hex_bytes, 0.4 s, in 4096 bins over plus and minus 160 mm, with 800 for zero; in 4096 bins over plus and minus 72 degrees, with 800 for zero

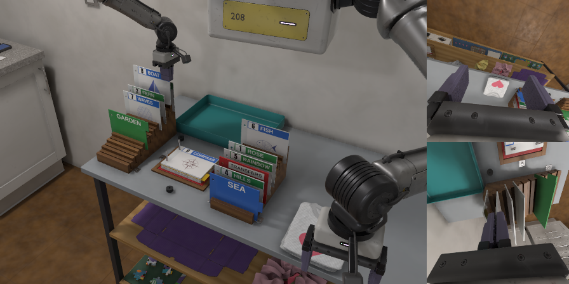R -169 666 1370, -3 100 -4, -51 -5 -86, 2. L 205 556 434, 0 100 0, -92 0 40, 94. Base. Camera 943, 0 57 82, 100 0 0

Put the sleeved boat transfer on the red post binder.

A3275156E6468077FCFF9800800800800800800000800800800
